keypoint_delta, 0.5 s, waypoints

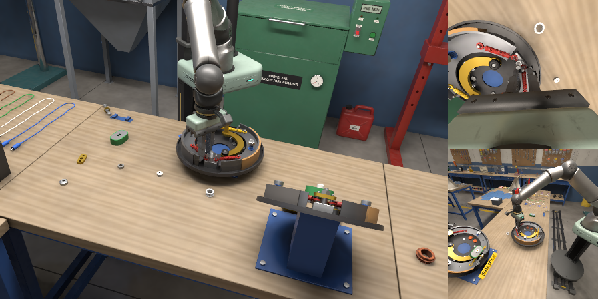R -13 618 904, 0 100 0, -75 0 -67, 17. Base. Camera 1507, 4 56 83, 100 -7 0

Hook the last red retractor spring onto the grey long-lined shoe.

R472483533488500488513500511 B500500500
